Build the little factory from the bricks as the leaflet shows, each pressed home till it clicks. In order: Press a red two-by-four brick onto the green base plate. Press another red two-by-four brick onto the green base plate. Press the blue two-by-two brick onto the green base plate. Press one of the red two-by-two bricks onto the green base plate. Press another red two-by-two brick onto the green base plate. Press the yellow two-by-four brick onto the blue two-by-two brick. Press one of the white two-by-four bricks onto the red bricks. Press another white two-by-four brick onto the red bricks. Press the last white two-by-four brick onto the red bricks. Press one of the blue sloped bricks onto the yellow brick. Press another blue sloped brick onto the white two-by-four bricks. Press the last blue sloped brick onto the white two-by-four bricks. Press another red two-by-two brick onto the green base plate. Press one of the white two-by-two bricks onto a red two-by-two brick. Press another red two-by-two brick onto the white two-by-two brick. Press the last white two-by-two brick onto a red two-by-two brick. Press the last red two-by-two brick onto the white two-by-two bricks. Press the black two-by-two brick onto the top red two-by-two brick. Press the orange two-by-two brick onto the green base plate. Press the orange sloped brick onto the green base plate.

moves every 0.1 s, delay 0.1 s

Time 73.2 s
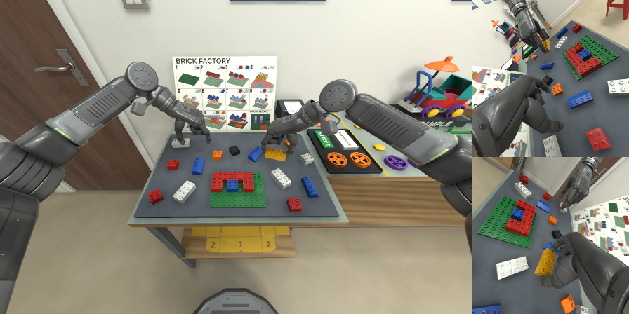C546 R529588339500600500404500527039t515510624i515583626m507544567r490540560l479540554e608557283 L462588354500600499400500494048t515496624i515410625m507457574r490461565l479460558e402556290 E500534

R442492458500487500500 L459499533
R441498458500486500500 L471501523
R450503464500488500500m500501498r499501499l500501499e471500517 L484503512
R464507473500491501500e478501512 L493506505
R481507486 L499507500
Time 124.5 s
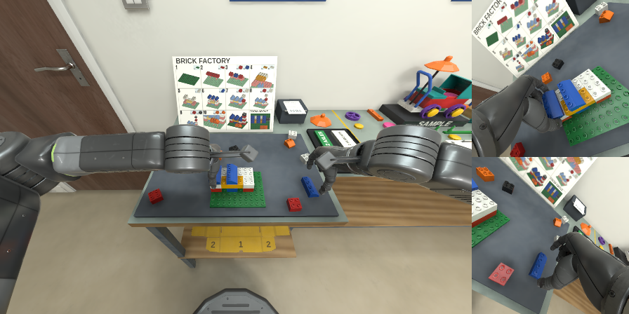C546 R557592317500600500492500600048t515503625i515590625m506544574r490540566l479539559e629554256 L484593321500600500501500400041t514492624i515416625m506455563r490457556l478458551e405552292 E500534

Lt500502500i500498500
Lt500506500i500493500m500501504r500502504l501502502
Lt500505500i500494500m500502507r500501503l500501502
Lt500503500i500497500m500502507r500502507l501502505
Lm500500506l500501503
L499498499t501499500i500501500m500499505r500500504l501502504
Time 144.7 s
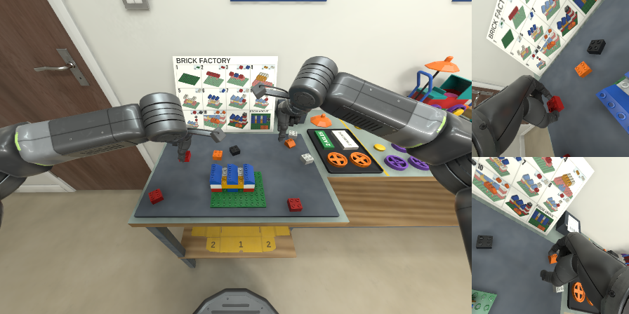C546 R538580356500600499514501599024t515520624i515574626m507544574r490540566l479539560e600548288 L462586335474597500500500400015t515474624i515433625m507456567r491460559l479460553e399546287 E500534

R544520554501507500500 L567485482m500500497l500499498e561461519
R538520546501506500500 L567492482e561460512
R527518533501504500500 L567500481m500499498r500499499l500499499e564474510
R515513519 L566506481e565490509
R504509508501501500500 L564513482e564503507
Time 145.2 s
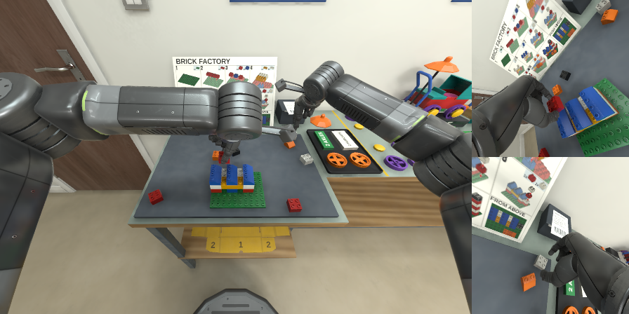C546 R558589379499600499524501597024t515520624i515574626m507544574r490540566l479539560e596552290 L495580327473596500501500400015t515474624i515433625m507456563r490459557l478459551e428530296 E500534

R500504502 L555518485r500498499e556509504
R498500499 L539522488500500499500
L522523493
L508519497e510517503
L501513499e503515503
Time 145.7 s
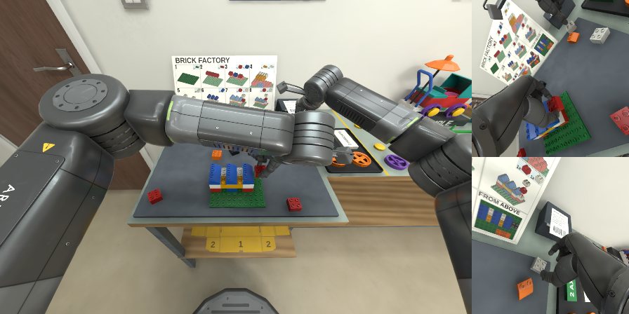C546 R559591382499600500525500597024t515520624i515574626m507544574r490540566l479539560e595553291 L518589320474596500501500400015t515474624i515433625m507455563r490457556l478458551e451533298 E500534

L499508499
L499504499
hold
hold
L499499499
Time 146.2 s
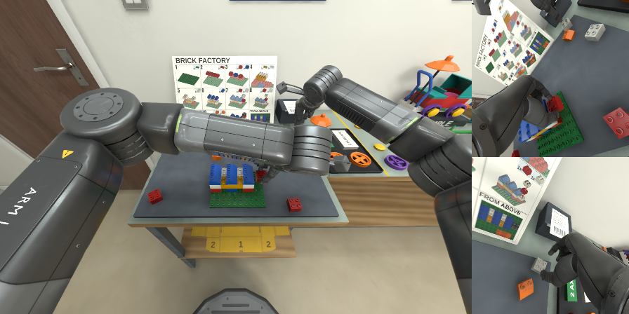C546 R559591382499600500525500597024t515520624i515574626m507544574r490540566l479539560e595553291 L519593320474597500501500400015t515474624i515433625m507455563r490457556l478458551e452538299 E500534

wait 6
R498498499 L498499499
hold
hold
L498499499
hold
hold
L496502499
L494507499500501500500
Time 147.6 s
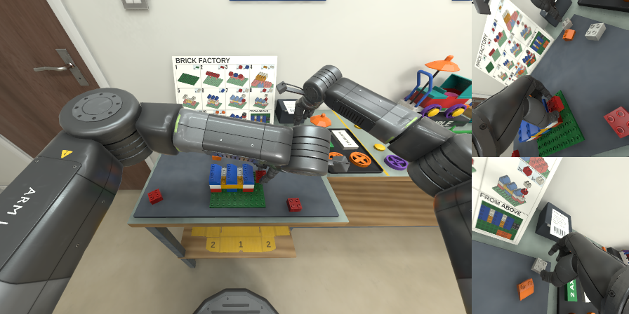C546 R559591382499600500525500597024t515520624i515574626m507544574r490540566l479539560e595553291 L518593320474597500501500400015t515474624i515433625m507455563r490457556l478458551e452538299 E500534

L493511499
L495512499
L498511499
R499499498 L499508499
L499504499
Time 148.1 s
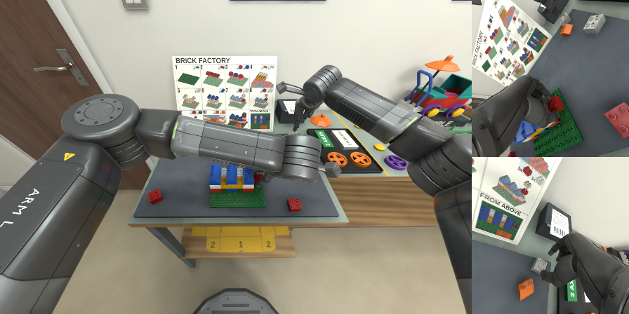C546 R559591382499600500525500597024t515520624i515574626m507544574r490540566l479539560e595553291 L516598320474597500500500400015t515474624i515433625m507455563r490457556l478458551e450540300 E500534

hold
hold
hold
hold
Lt501478493i504522493m500500501r500500501
L500500498t502471490i505528489
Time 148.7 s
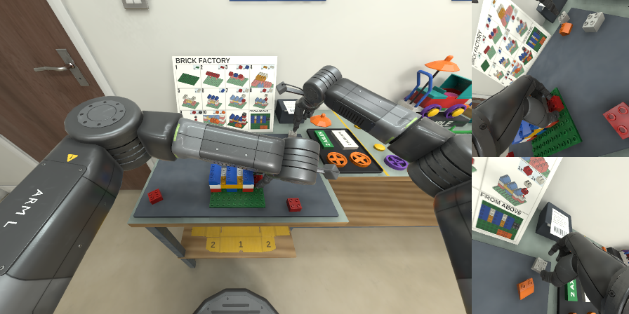C546 R559591382499600500525500597024t515520624i515574626m507544574r490540566l479539560e595553291 L516599321474597500500500400015t515474624i515433625m507455563r490457556l478458551e450541300 E500534

L500500497500499500500t502470489i505529488
Lm500500499
R499498499 L499500498r500500499
L500501499i500531487
L500502499t501471489
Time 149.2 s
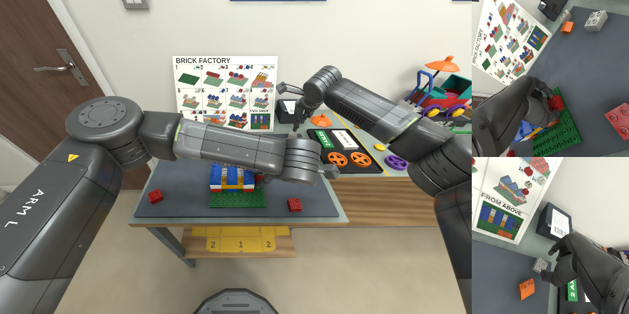C546 R559591382499600500525500597024t515520624i515574626m507544574r490540566l479539560e596553291 L516599320474596500502500400014t516473624i521433626m507455563r490457556l478458551e451541300 E500534

L500504499t502470489
L499506499
L499507499
L499509499
L499509499
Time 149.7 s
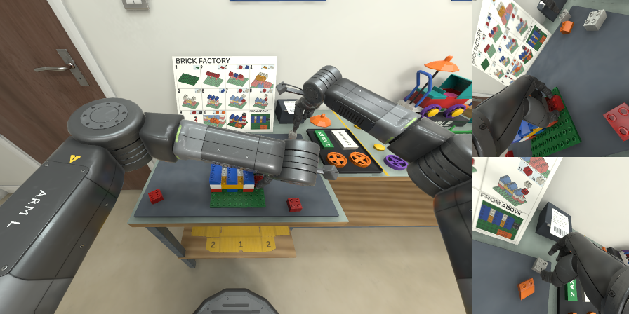C546 R559591382499600500525500597024t515520624i515574626m507544574r490540566l479539560e595553291 L516600321474597500501500400014t516473624i519433625m507455562r490457556l478458551e451542300 E500534

hold
hold
R500509499500501499500 L499504499
R501518498 L499501499t502477493i500523492
R501523498 L499500499t501492498i500508498
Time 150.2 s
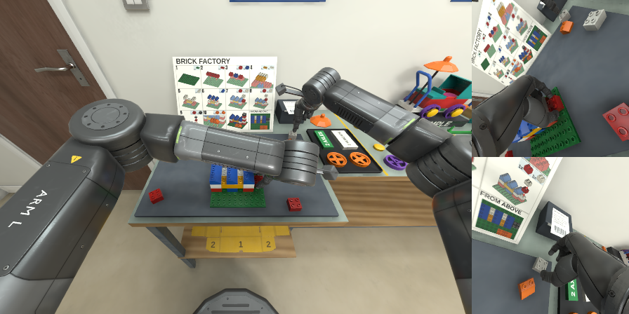C546 R559593382500600500526500597024t515520624i515574626m507544574r490540566l479539560e595553292 L516600321474597500501500400014t515473624i519433625m507455562r490457556l478458551e451542301 E500534

R500519499 L498499499t500501500i501500500
R499512499 L498498498t500501500i501499500
R499507498t500504500i500495499 L498496498t500501500i501498500
R499502499t500506500i500493499 L499492498t500502500i501498500
R499502498 L499486499t500506500i501496500m500501502r500501501l500501501
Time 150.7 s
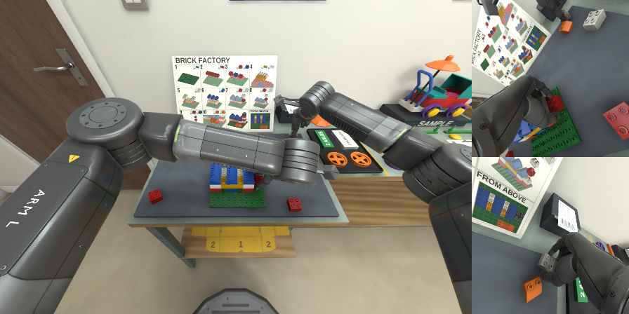C546 R559601381500600500526500597021t515522624i515571625m507544574r490540566l479539560e596557290 L516599320474597500501500400018t515476624i518430625m507455562r490457556l478458551e450542300 E500534

Rt500505500i500496500 L500479499t500505500i498495500m500501506r500501502e499488498
R499500499t500502500i500498500 L497473499500501500500t500503500i497496500m500502507r500502506l501502505e497483497
R499498499t500507498i501492498m500500498r500500498l500500498 L489469497500504499500i497499500m500501507r500501504l501501504
R499497499t501512497i502487497m500500497r500500497 L477469495500508498500i498501500m499500506r500501507l500500504
R499492499t501514496i502486496m500500497l501500497e499494501 L457476492500515496500r500501505l500501504
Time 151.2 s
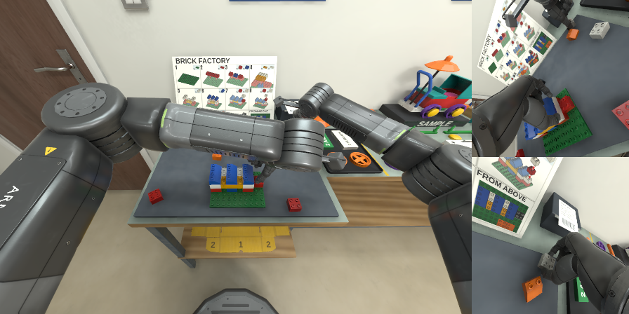C546 R559601381500600500526500597016t515525624i515568625m507544573r490540565l479539559e596558290 L514589320474597501497500400024t515480624i516426626m507457571r490459561l479460555e448536299 E500534

R498486498t501514496i502486496m500500497r500500497 L441483489499522494500r500501503l500501504
R493478491500499500500m500500497r500500497l501501497 L430491487498526493500m500500501r500500502
R486473482500498500500m500500497 L429496486498526493500e397515464
R477469467500496500500t501514497m500500497r500500497l500500498 L430499486497526494500
R468469453500494500500m500500497l500500498 L430499487497526494500
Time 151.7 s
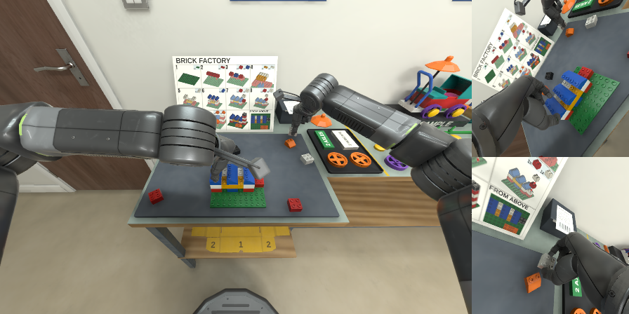C546 R556593377500600500524500597015t515526624i515567625m507544568r491540561l479540555e598554290 L486583315486599507461500408024t515480624i515426626m506457574r490460566l478461559e408537291 E500534

R463476445500493500500m500500497r499500497l500500498 L430500488496526495500
R461483444500493500500e507492495 L429500489496525495500
R461491444499493500500m500500497r500501498l500501498e504493497 L430501489495525495500
R461497444499493500500e500495500 L434503490495524496500
R461500444499493500500e496498503 L449508492496520497500
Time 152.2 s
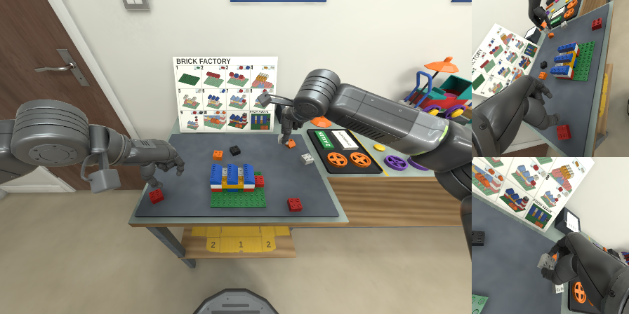C546 R539584352500600501513499599015t515526624i515567625m507544564r490541557l479541552e603550287 L453584309497600503426500433024t515480624i515426626m506457574r490460566l478461560e371548257 E500534

R461500444499493501500m500501499r499501499l500501499e491499506 L467513494498514498500
R462500445499493501500e487497508 L484515497
R464500447499493500500 L495514498
R472501459499494500500r500502499 L500510499499501501500
R481503472499496500500 L501507499
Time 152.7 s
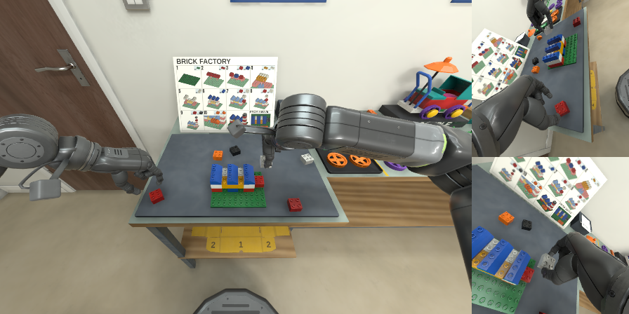C546 R520585326500600501501499600015t515526624i515567625m507545563r490542556l478542551e599549290 L441590308500600501416501445024t515480624i515426626m506457574r490460566l478461560e365552242 E500534

R492506486
R498508494
R501508498
R501505499
R500502500 L501499499
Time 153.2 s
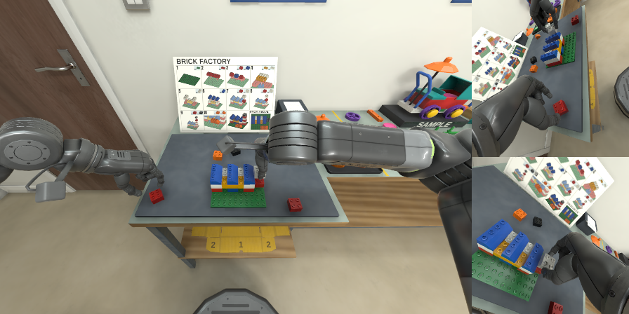C546 R517588321500600500499500600015t515526624i515567625m507545563r490543555l478542551e596550291 L441591308500600500416500446024t515480624i515426626m506457574r490460566l478461560e365553242 E500534

hold
hold
R501499499
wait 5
R503500499 L502498499
L503498499
hold
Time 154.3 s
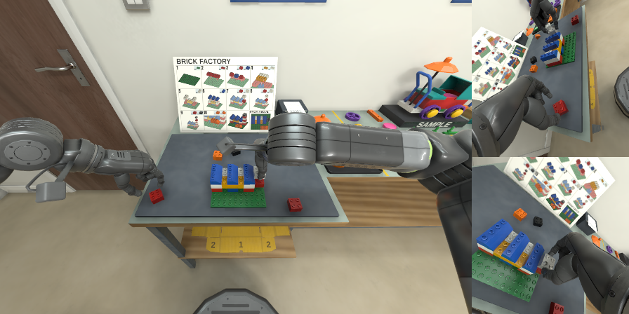C546 R517589321500600500499500600015t515526624i515567625m507545563r490543555l478542551e596551291 L441592308500600500416500446024t515480624i515426626m506457574r490460566l478461560e365553242 E500534

hold
hold
R502503500
R503508500
R502513500
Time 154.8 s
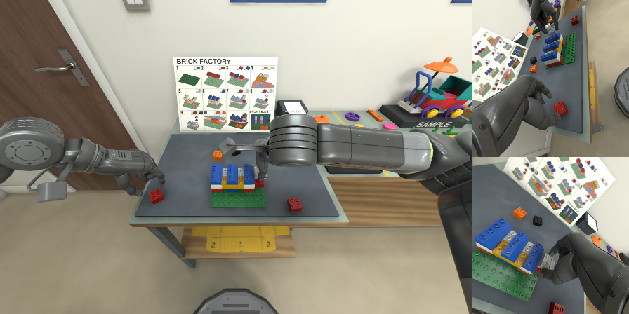C546 R517589321500600500499500600015t515526624i515567625m507545563r490543555l478542551e596551291 L442591308500600500416500446024t515480624i515426626m506457574r490460566l478461560e365553243 E500534

R500514500t503515496i502487497
R500511499
R500507499
R501504499 L501499499
hold
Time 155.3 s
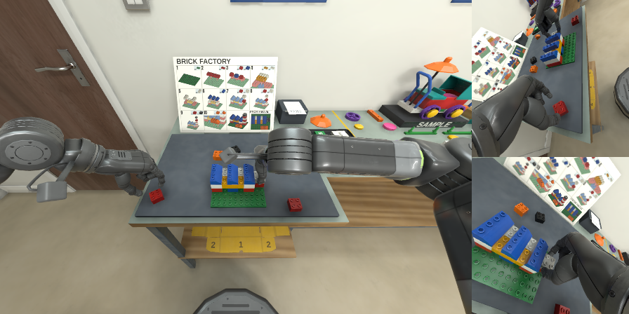C546 R517595321500600500499500600015t516526624i516567625m507545563r490543555l478542551e597554291 L441591308500600500416500446024t515480624i515426626m506457574r490460566l478461560e365553243 E500534

hold
hold
R501501499
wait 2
R501503499t502522494i503479493m500500501r500500501l500500501
R501506499t502529490i504471489
R501508498t502530489i504471488
R501510498t503530489
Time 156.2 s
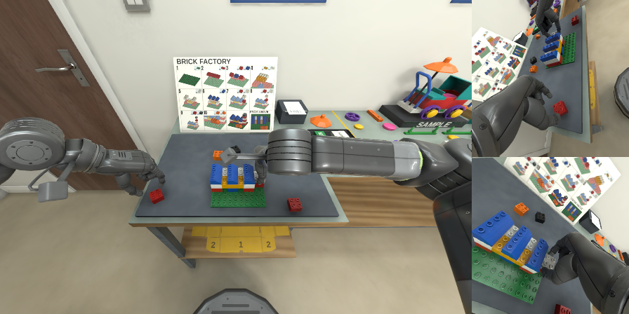C546 R517595322500600501499499600015t516526624i515567625m507545563r490543556l478542551e597555291 L442592308500600500416500446024t515480624i515426626m506457574r490460566l478461560e365553243 E500534

Rm500500499r500500499l501500499
R499507498i494471487
hold
R498506498t503531489
hold
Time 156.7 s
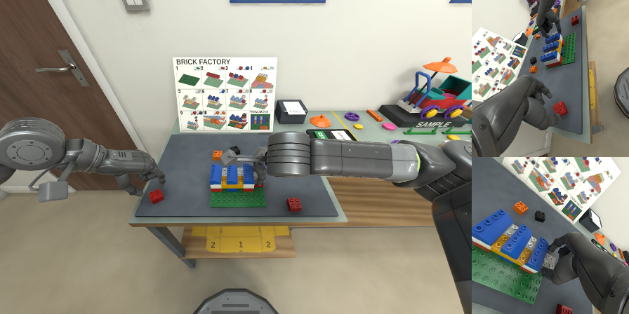C546 R517596322499600501500499600014t515527624i521566625m507545563r490543556l478542551e597556291 L441592308500600500416500446024t515480624i515426626m506457574r490460566l478461560e365553243 E500534

R503504499t509530489i501471489 L501500500
R503502499e501497500 L499502502
R502500499t504516496i499484495 L498507503
R500499498t497500500i496498499 L497513502
R499498498t496499500i496501500 L498517501
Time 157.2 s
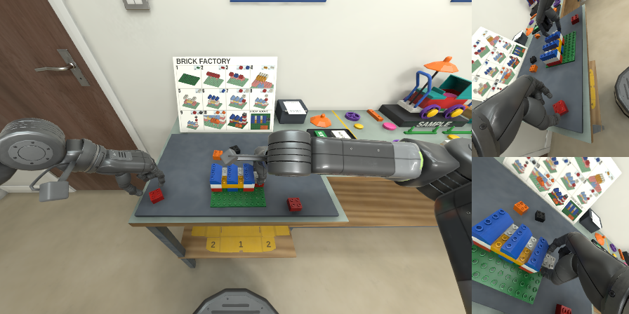C546 R517596321500600500500500600015t517526624i523566626m507545562r490543556l478542551e597554291 L441593308500600500416500446024t515480624i515426626m506457574r490460566l478461560e365553243 E500534

R501498498t498499500i499501500 L500518499
R502495498t499499500i499502500 L502515499
R502490499t499498499i499502499 L502511498
R506485502500499500500t499496499i499503499 L501506499t500495500i500505500
R514481507500497500500t500497500 L500503499t500490500
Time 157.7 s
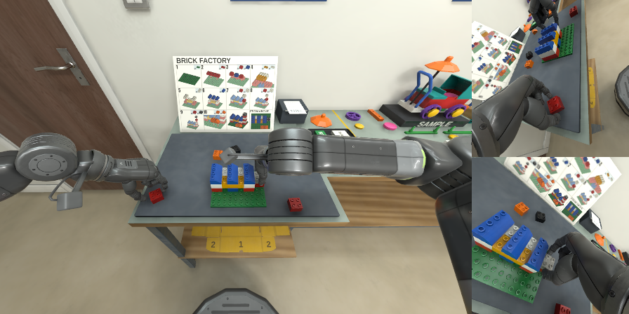C546 R518594321500600500499500600019t513524624i519570625m507545562r490543556l478542551e597553291 L440600309500600500416500446024t515480624i515426626m506457574r490460566l478461560e365555242 E500534

R530482515500494500500t501496500i499502500m500499504r500499502l500499501 Lt500494500i500505500
R548486525500491500500t502498501i498500501m500498507r500498506l500498505 L501500499t500496500i500506500
R561493532500489501500i497501500m500499509r500499504l500498504e548502460 L502499499t500499499i500504499
R566497535500487501500i498501500r500497504l500500505e544504458 L502498499t501493498i501509498m500500499r500500498l501500499
R566498536501487500500m499500504r500498504l501499504e536504461 L501495499t501487496i501513496m500500497r500500497l501500497
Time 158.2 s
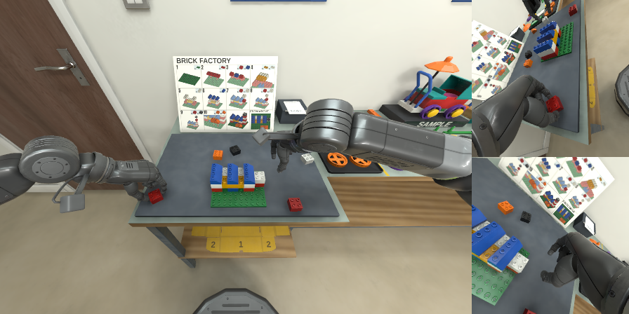C546 R533588330500600500488501599024t514519624i517573625m507543569r490541560l478540554e611552280 L440602309500600500416500446016t515475624i515431626m506457574r490460566l478461560e365555242 E500534

R564498534501487500500m499500503l501499504 L500490499t501485496i501513496
R556500530501489500500 L505483500500498500500m500500497r500500497l501500497
R541502521500492500500i499500500r500500502 L515476502500494500500t501486497i502513497m500500497r500500497l501499497
R523504512501495500500r500501501l500500501 L532470505500488500500m500500497
R510506505r500501501 L551465508500481500500m500500497r500500497l500500498e519484548
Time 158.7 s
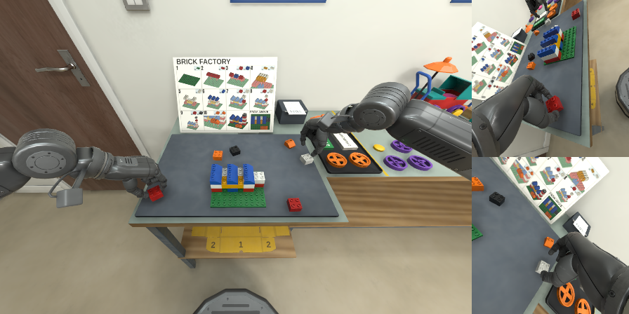C546 R561588346499600500470500595024t515519625i516574625m506543574r490539564l479539559e623554267 L442596309500600500418500443014t515474624i515432625m506457570r491460562l479461556e365554244 E500534

R503508501r500501501 L565465509500476500500i502514496m500500497l500500498
R501507499500500499500 L570469510500474500500m500500497r499500497l500500498
R500504499 L571477510501473500500
L571485510501473500500m500499498r500499498l500499499e566473567
L571492510500473499500e576474560
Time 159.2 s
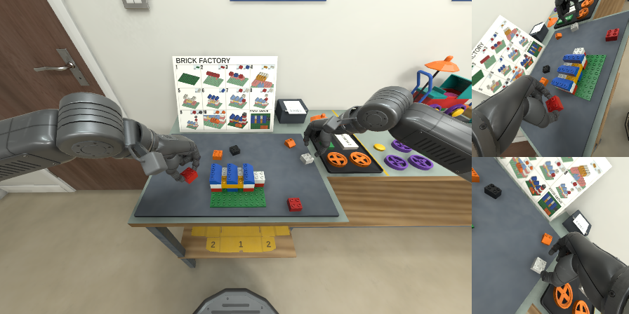C546 R564591347500600500468500595024t515519625i515574625m506543574r490540566l479539560e623555265 L471582314499600500444499417014t515473624i515432625m506457565r490460558l479460552e382544272 E500534

L570496510500473499500e583478551
L570500509500473499500m500499499r499499499l500499499e588484542
L569501509501474500500e591485531
L560504508501478500500
L543506505501484500500r500498499
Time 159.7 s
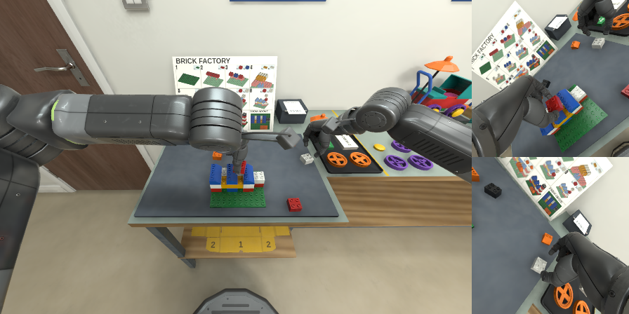C546 R563591347500600500468500595024t515519625i515574625m506543574r490540566l479539560e623556265 L505580319500600499485499401015t515473624i515432625m506455563r490458556l478459551e422534296 E500534

L524508502501490499500
L508507500
L501504500500499499500
hold
hold
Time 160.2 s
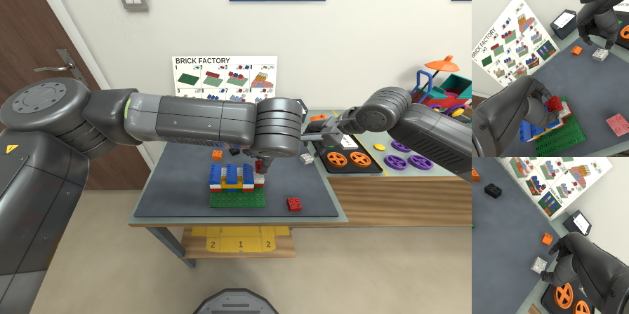C546 R563591346500600500468500595024t515519625i515574625m506543574r490540566l479539560e623555265 L517583321500600500501500400015t515473624i515432625m506455563r490457556l478458551e438534299 E500534

L500499498
hold
hold
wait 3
L498499499
R498498499 L497499499
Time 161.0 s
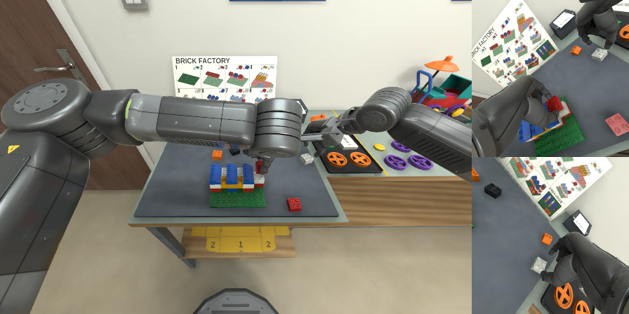C546 R563591347500600500468500595024t515519625i515574625m506543574r490540566l479539560e623555265 L517584321500600500501500400015t515473624i515432625m506455563r490457556l478458551e438534299 E500534

hold
hold
hold
L498503499
L497508498
R498499499 L497512498
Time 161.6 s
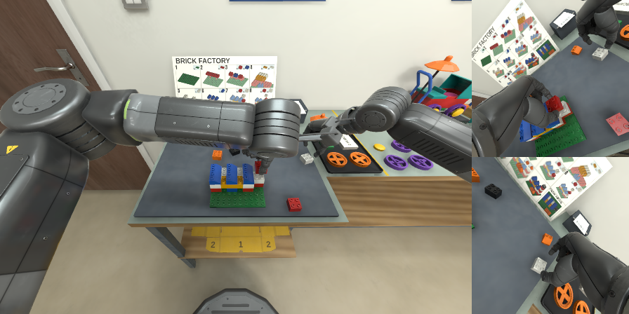C546 R563591347500600500468500595024t515519625i515574625m506543574r490540566l479539560e623555266 L517584321500600500501500400015t515473624i515432625m506455563r490457556l478458551e437535299 E500534

L497513499
L498511500
L498508499
Lt499487497i502513497
hold
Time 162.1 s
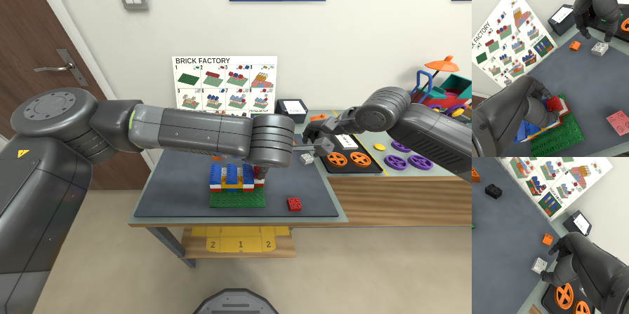C546 R563591347500600500468500595024t515519625i515574625m506543574r490540566l479539560e623555266 L516589321500600500501500400015t516474624i515432625m506455563r490457556l478458551e436538299 E500534

hold
hold
hold
L499501499t501479493i503521493r500500501
L501500499500501500500t502471489i504529489
Lt502470489
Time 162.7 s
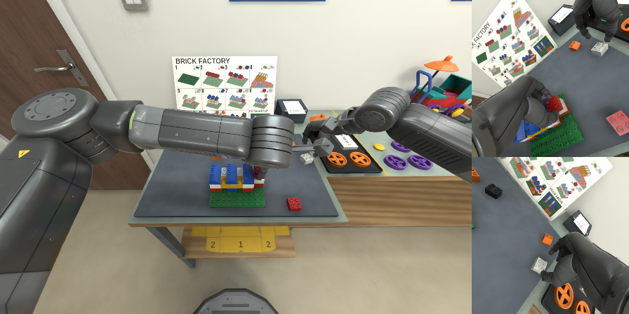C546 R563591347500600500468500595024t515519625i515574625m506543574r490540566l479539560e623556266 L516589321500600500501500400015t515473624i516432625m506455563r490457556l478458551e436538300 E500534

L501499499i505530488r500500499
hold
L499500499i503530488
L498501499
L498502499t507471489
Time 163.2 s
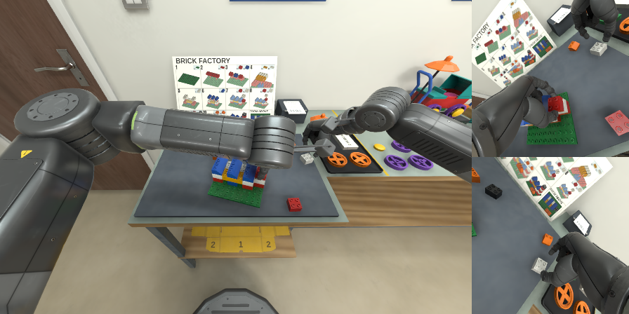C546 R563591347500600500468500595024t515519625i515574625m506543574r490540566l479539560e623555266 L517590321500600500500500400012t512472624i527434625m506455563r490457556l478458551e437538300 E500534

L498504499
L497505499t510471489
L497507499
L498509499t511471489
hold
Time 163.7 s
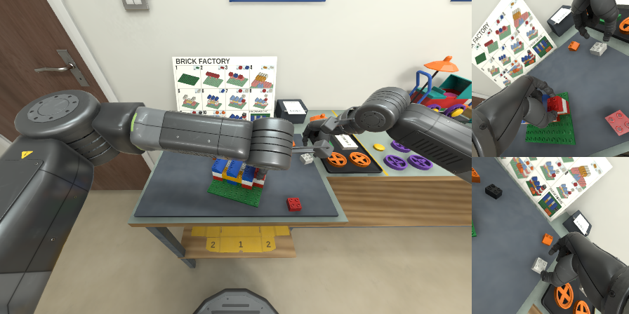C546 R563591347500600500468500595024t515519625i515574625m506543574r490540566l479539560e623556266 L516590321501600501500501400012t512472623i524434625m506455563r490457556l478458551e437539300 E500534

L498507499t512471488i497530487
hold
Lt514470488i499530487
R499498499 Li505527490
L497504498t514470489i504526491
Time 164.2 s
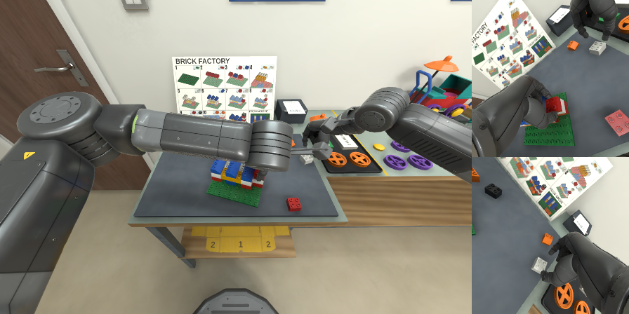C546 R563591347500600500468500595024t515519625i515574625m506543574r490540566l479539560e622556266 L517591321501600501499501400014t512473623i515433625m506455563r490457556l478458551e436539300 E500534

L498503498e502498500
L499501499
L498500499
L498499499
Lt513471489i504525491
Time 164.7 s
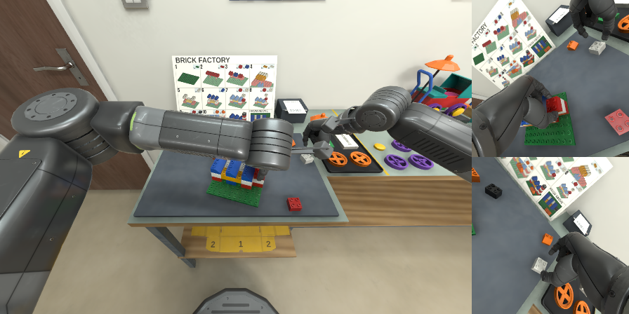C546 R563591346500600500468500595024t515519625i515574625m506543574r490540566l479539560e623555266 L517591321500600500499500400014t513473624i515433625m506455563r490457556l478458551e436538299 E500534

Lt507472490
Lt503474491
hold
hold
R499509499 L499500499t500474491
R499518499e501504498 Lt500480494i503519494
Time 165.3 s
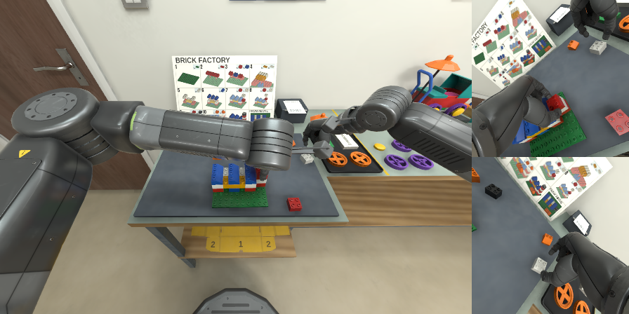C546 R563591346500600500468500595024t515519625i515574625m506543574r490540566l479539560e623555266 L516591321500600500500500400014t522473624i515433625m506455563r490457556l478458551e437538299 E500534

R500523499e501505498 L499499499t500493499i501507499
R500520499 L499498499t501501500i500499500
R499514499 L499497499t501501500i500499500
R499508499t500504500i500498500 L499496499t501502500i500498500
R499503499t500506500i500492500 L499492499t500502500i500498500
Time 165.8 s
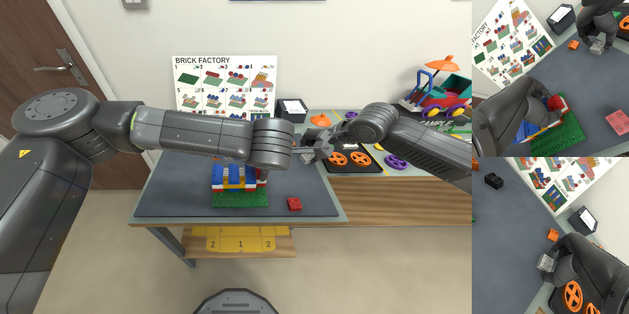C546 R563600346500600500468500595024t515519625i515574625m506543574r490540566l479539560e623558265 L516591321500600500500500400017t521475624i515430625m506455563r490457556l478458551e437538299 E500534

R499502498i500490500 L499487500500501500500t499506500i500495500m500501502r500501501l500501501
Rt500505500i500495500 L495484506500506500500t496505500m500501505r500501502
Rt500501500i500499500 L491484515500513500500t495504500i500498500m500502507r500502506l501502505
R499499499t501506499i501494499m500500499r500500499l500500499 L483487530500525500500t495501500m500501507r500501504l501501504
R498497499t501511497i502488497m500500497r500500497l501500497 L477491542500536500500m500500506r500501507e454511493
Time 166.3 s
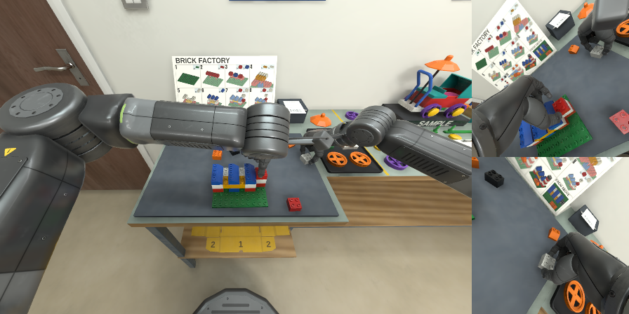C546 R563601346500600500468500595017t515525625i515569626m506543574r490540566l479539560e623558265 L515585323500600500492500400024t519480624i514426625m506456568r490458558l478460553e433536299 E500534

R493493496500495500500t501514496i502485496 L473495547500541500500t498500500m500500502l500500502e455517492
R487488492500490500500m500500497r500500497 L473497546501541499500m500500502r500501503e465514492
R477483486500482500500t501515496i501485496m500500497r500500497l501500497 L476500543501539499500r500500502l500500502e478515495
R467478481500475500500m500500497 L477501542501537499500m500499502l500500502
R459473477500468500500i502485496m500500497r500500497 L479505539500533499500m500499501
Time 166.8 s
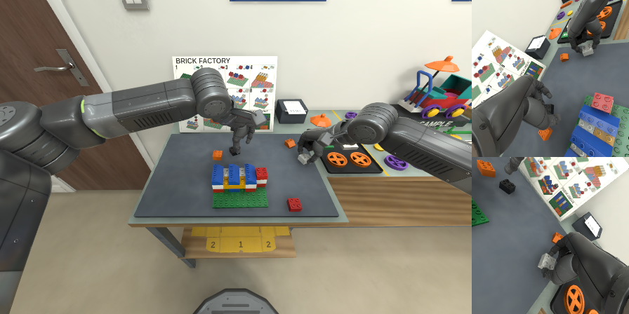C546 R559598344500600500457500590014t515526624i515567625m506543570r491540562l479539556e623557265 L504583344499600500435499424024t515480624i515426625m506457573r490460565l478461557e416542295 E500534

R454466474500464500500m500500497r500500497l500500498 L483509530501526499500l500500502
R451461472500461500500 L489513518501518500500
R449460471500460500500m500500497r499501498l500501498 L494514508l501500501
R449465471500461500500 L497512501
R450475471499461501500e469493531 L499509499
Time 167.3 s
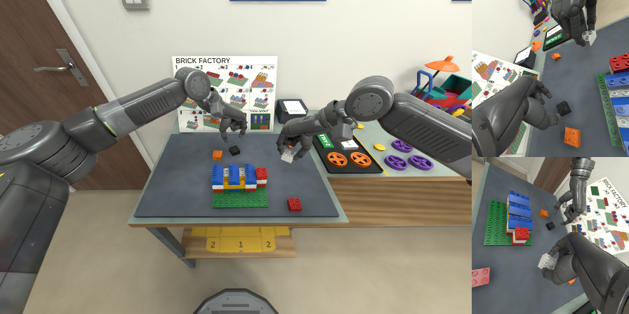C546 R537582332500600501413500550014t515526624i515567625m506543566r491540558l479539553e617554273 L497588357500600499411500454024t515480624i515426626m506456574r490459566l478461559e417551297 E500534

R455486474499465501500m500501498r500501499l500501499e469496528 L499505499
R466498481499473500500
R479505488500484500500 L500499499
R491507494500493500500t501514497m500501500r500501499l500501499
R497505497
